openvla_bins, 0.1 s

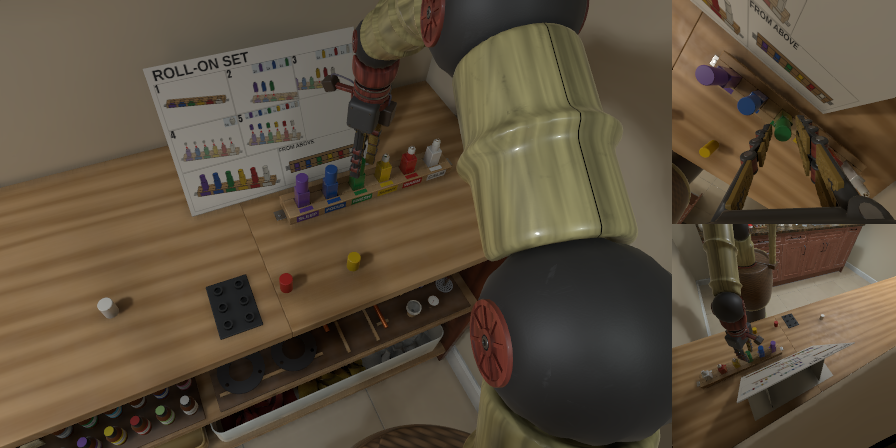R 50 -130 943, -6 57 82, 41 -73 54, 38. Base. Camera 796, 6 -57 -82

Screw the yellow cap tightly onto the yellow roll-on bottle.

128 127 126 128 127 126 74 128 128 128
